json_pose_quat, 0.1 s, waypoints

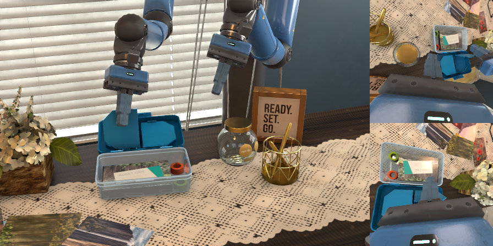R 709 36 897, 54 20 -82, 72 -61 33, 0. L 552 204 950, 57 -3 -82, 35 -89 29, 0. Camera 1433 624 1331, -78 -45 -43, -49 87 -2
{"right": {"position": [0.709, 0.036, 0.897], "rotation": [0.039, 0.846, 0.442, 0.296], "gripper": 0.000}, "left": {"position": [0.552, 0.204, 0.950], "rotation": [0.086, 0.929, 0.217, 0.288], "gripper": 0.000}}

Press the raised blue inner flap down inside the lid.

{"right": {"position": [0.660, -0.001, 0.880], "rotation": [0.044, 0.839, 0.452, 0.299], "gripper": 0.001}, "left": {"position": [0.551, 0.203, 0.950], "rotation": [0.085, 0.928, 0.218, 0.289]}}
